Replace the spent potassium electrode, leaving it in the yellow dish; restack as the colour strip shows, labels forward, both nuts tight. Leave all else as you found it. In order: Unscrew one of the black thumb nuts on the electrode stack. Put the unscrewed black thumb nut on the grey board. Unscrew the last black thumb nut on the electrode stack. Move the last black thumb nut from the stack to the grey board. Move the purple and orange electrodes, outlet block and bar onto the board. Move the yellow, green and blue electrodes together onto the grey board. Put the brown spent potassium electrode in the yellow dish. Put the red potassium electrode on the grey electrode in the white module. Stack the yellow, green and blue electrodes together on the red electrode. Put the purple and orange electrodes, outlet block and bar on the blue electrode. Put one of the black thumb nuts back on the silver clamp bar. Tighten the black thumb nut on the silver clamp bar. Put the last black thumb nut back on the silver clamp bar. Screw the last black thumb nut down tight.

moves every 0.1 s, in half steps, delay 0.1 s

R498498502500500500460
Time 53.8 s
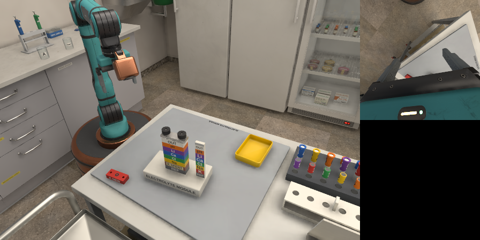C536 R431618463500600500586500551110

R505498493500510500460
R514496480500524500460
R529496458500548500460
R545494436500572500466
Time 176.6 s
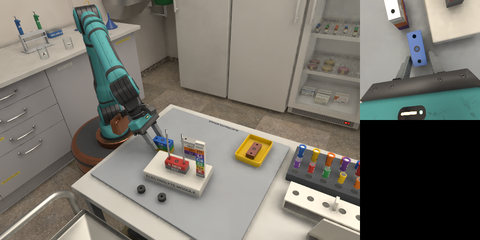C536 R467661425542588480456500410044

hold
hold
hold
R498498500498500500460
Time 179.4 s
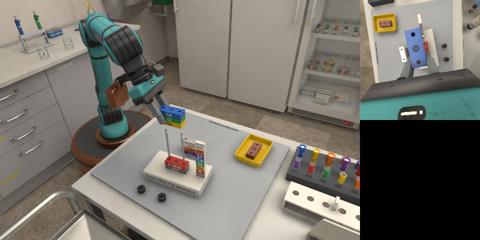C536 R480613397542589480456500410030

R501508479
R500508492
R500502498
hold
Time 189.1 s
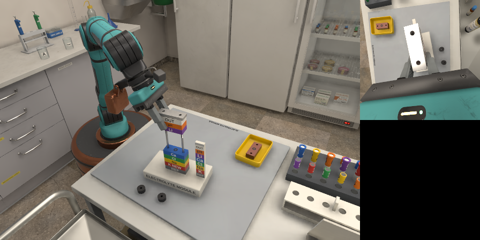C536 R481614393542588479457500410030

hold
R498504502
R498514502500502500500
R498524502
R498528502
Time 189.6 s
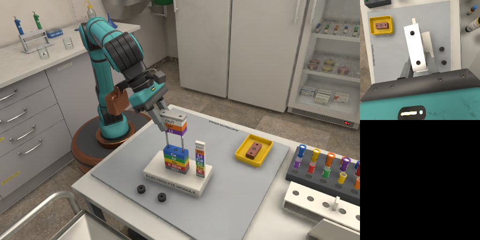C536 R481616393542588479456500410030

R498540502
R498548502
R500544502
R500534502
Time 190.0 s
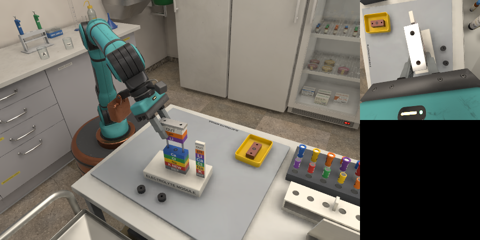C536 R481624393542588479456500410030

R498530502
R498528502
R498526502
R500520502
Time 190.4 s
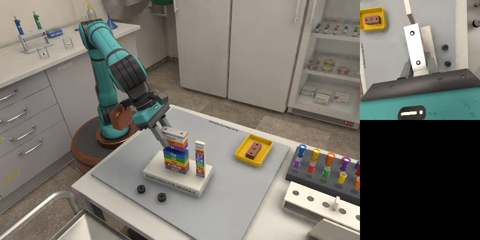C536 R481631393542588479456500410030

R500510502
R498502502
hold
hold
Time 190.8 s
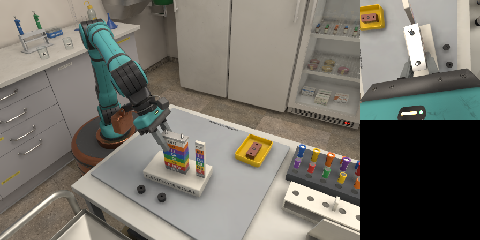C536 R481634393542588479456500410030

hold
R500498502500500500514
hold
hold
hold
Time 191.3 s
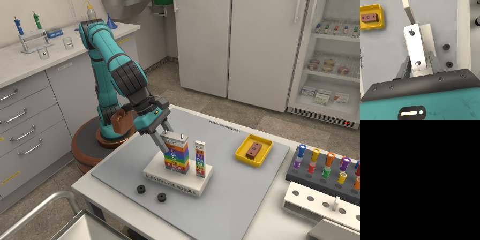C536 R481634393542588479456500410044

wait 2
R484492510500500498494
R469486515
R450478522500498502500
R443480521501494506500
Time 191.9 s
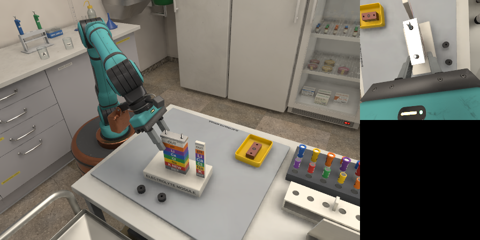C536 R477633395543588479456500410038

R448490504504488509500
R457498481508480517500
R464508451511466528500
R467516428511456539500
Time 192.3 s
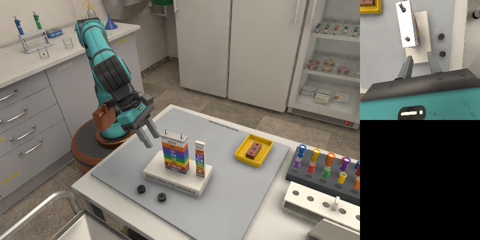C536 R467631394537592486465500406038

R474528416510452543500
R487538419505454540500
R513552429504462534500
R533562439500470527500
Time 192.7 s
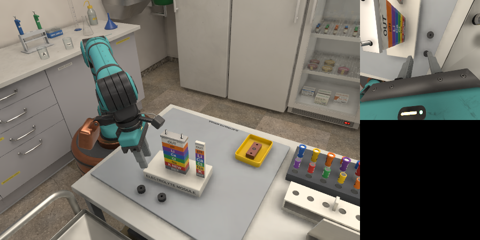C536 R464639377511599500498500400038

R548572448499478521500
R546570461499484515500
R532558476
R516542490498496502500
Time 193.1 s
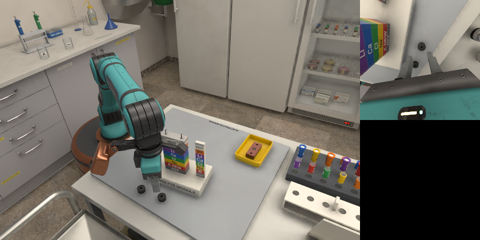C536 R471651369501600501509501400038

R506522499
hold
hold
hold
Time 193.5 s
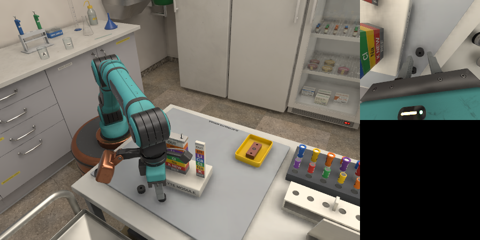C536 R473655368500600500510500401038

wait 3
R500508502500502500500
R501520504500504500500
R503528503
R503528503
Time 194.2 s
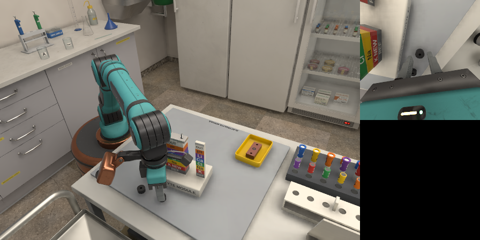C536 R473658368500600500508500400038

R500526502
R498522502
R498512502
hold
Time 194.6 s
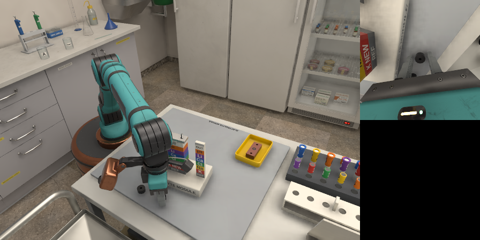C536 R473663368500600500508500400038

R500498502
hold
hold
R498498502500502500462
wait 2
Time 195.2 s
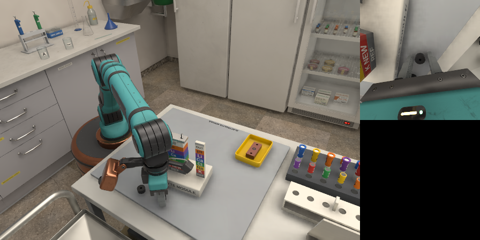C536 R473664368500600500508500400030

hold
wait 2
R500478502500498500500
R501456504500490500500
R500426510498464500500
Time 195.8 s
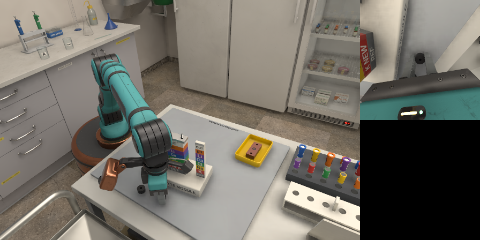C536 R473662368500600500508500400024

R500408518498434500500
R501394522500408500500
R501396524500396500500
R505412523500392500500
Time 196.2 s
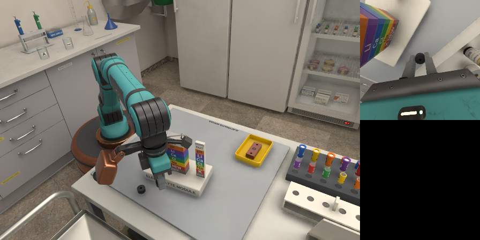C536 R473647371500600500544500410024

R507428523500390500500
R509442522500390500500
R511452520500390500500
R513456520500390500500
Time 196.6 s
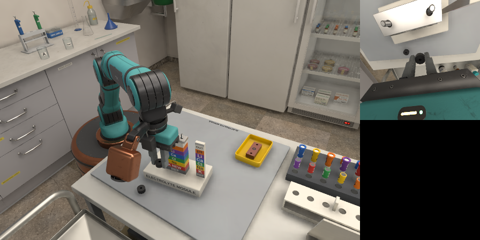C536 R475632375500600500596500472024

R513462520500390500500
R514468517500388498500
R512470518502388498500
R512472518500390500500
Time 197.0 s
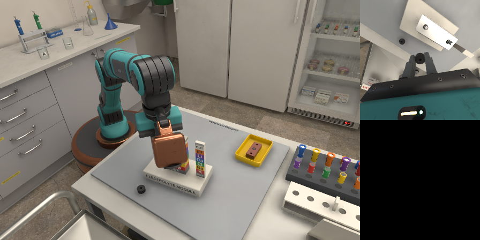C536 R477626378500600500593501536024

R514476517500390500500
R515476519500390500500
R516478517502390500500
R516480517502390500500
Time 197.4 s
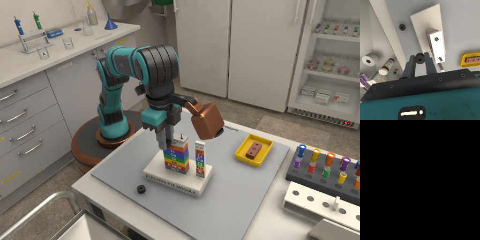C536 R480621381500600499545501589024

R516480517502388500500
R514480517500388500500
R516480517500390500500
R516482517500390500500
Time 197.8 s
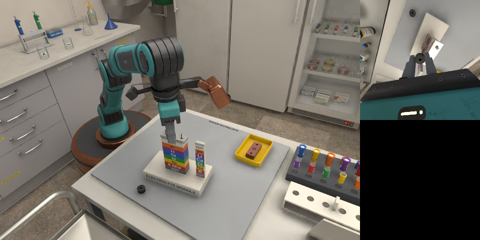C536 R484617384500600500463501593024

R519484518500390502500
R519486518500392502500
R521490520500398500500
R521502518502420500500
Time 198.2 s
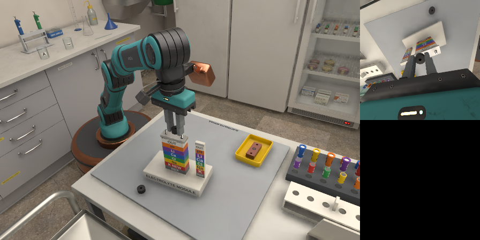C536 R487614386500600499415500553024

R518510514500446500500
R510512508500474502500
hold
R498500502500498500500
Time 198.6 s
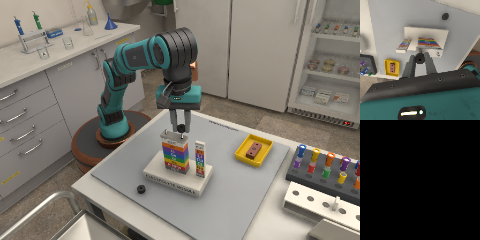C536 R491616389500600500401500514024

hold
hold
hold
hold
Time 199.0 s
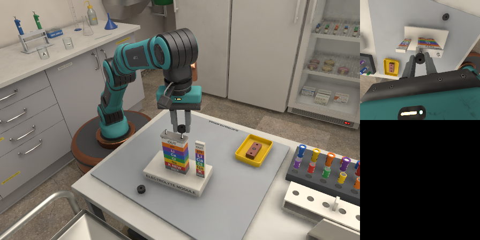C536 R491616388500600500401500513024

hold
R498502502
R497508503
R497512503
R497512503
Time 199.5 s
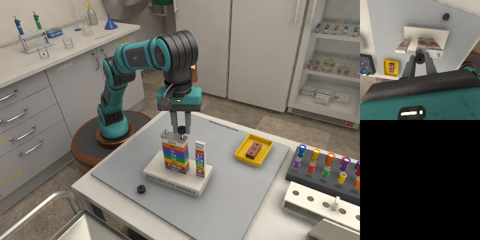C536 R491618389500600500401500513024

R498514500
R500518500
hold
hold
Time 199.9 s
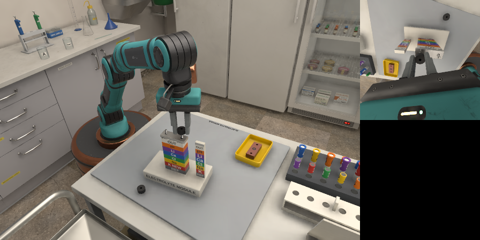C536 R490618389500600499401500514024

hold
R500510500
R500502500
R500492500
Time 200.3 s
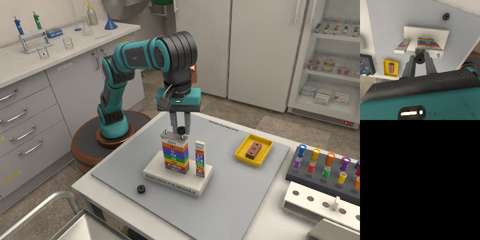C536 R490618389500600500401500514024

R498486500
R497484503
hold
hold
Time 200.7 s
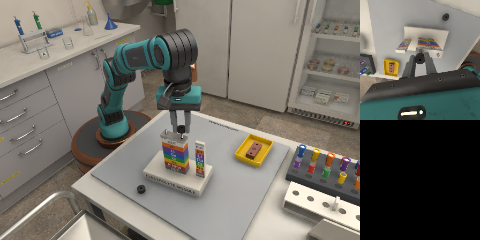C536 R490616388500600500401500513024

hold
hold
R498502502
R498508500
R498512500
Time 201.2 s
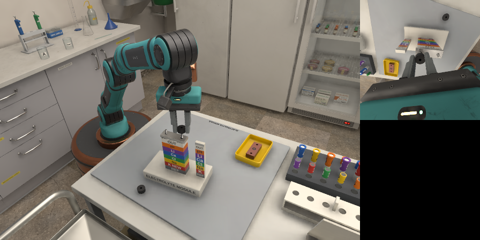C536 R490617388500600500401500513024

R498512500
R498512502
R498510502
R498506502
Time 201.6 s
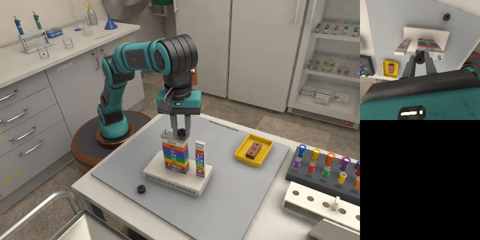C536 R490620388500600500401500513024

hold
hold
R498498502500518500500
R498498502500540500500
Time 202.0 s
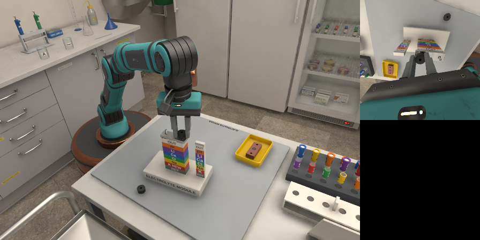C536 R490620388500600500401500514024

R498498502500574500500
R498498502500600498500
R498498502498616498500
R500498502498622500500
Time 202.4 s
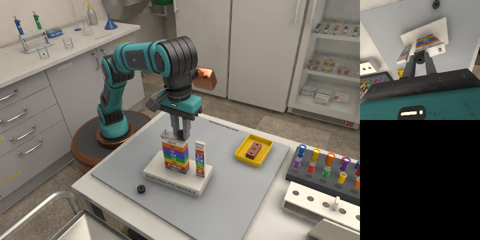C536 R490620388500600500421500562024

R500498502500622500500
R500498502500622498500
R500498502498622498500
R500498502498622500500
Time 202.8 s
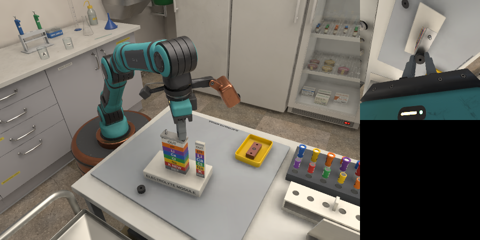C536 R490620388500600500502500600024

R500498502498622500500
R502498500498622500500
R502498500498622500500
R502498500498622500500
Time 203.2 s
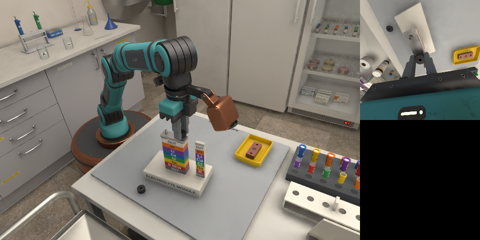C536 R490620389500600501567500574024

R502498500498622498500
R502498500498622500500
R502498498498622500500
R500498498498622500500
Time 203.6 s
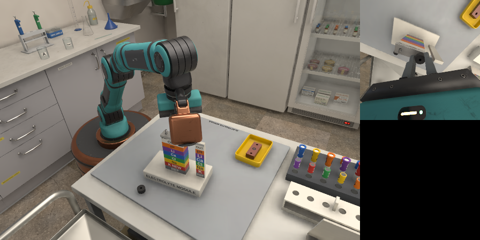C536 R490620389500600501600500492024

R500498498498622500500
R500498498498622500500
R500498498498622500500
R500498498498622502500
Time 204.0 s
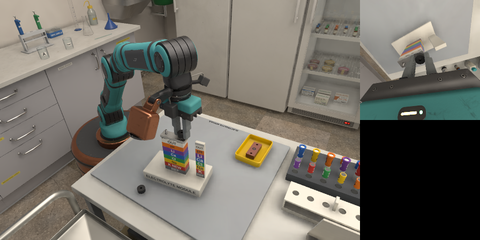C536 R491621389501600500570500429024

R500498498500622502500
R498498498500622502500
R498498498500622500500
R498498498500614500500
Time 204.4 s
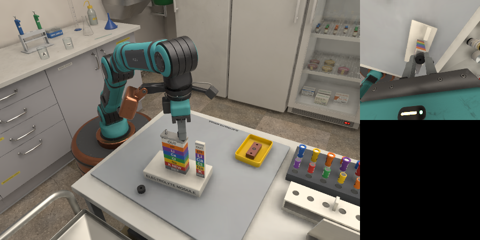C536 R491621388500600500496500400024

R498498500500576500500
R498498500500534500500
hold
hold
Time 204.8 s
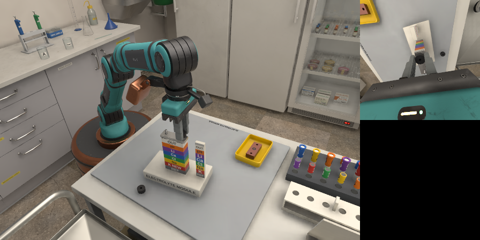C536 R491621388500600500453500412024

hold
R498498500500482500510
R498498500500460500500
R498498500500428502500
